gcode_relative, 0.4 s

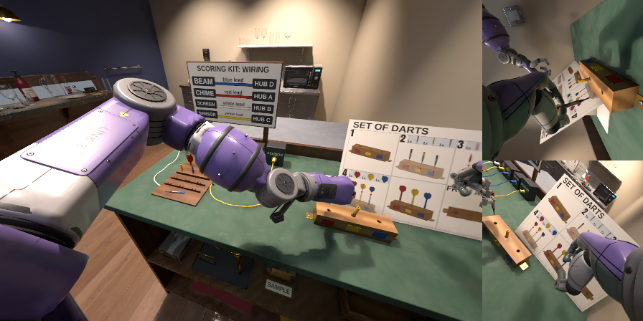R 639 -269 167, 0 0 -100, 84 54 0, 10, tips 18 30 106, 18 65 108, 6 43 74, -10 40 66. L 591 -7 137, 93 -6 -37, 1 99 -13, 0, tips 18 -36 106, 19 -54 108, 7 -45 63, -10 -43 56. Base. Head 30 33. Camera 168 45 437, 72 43 -54, 51 -86 0

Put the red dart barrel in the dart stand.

T1 G91 G1 X0.0 Y0.0 Z0.0 A0.0 B0.0 C0.0 S9.9
T2 G91 G1 X4.4 Y-11.0 Z-13.1 A2.7 B-1.8 C-4.1 S0.1
T2 M100 (thumb) -0.2 2.4 1.8
T2 M100 (index) -0.6 -1.0 0.6
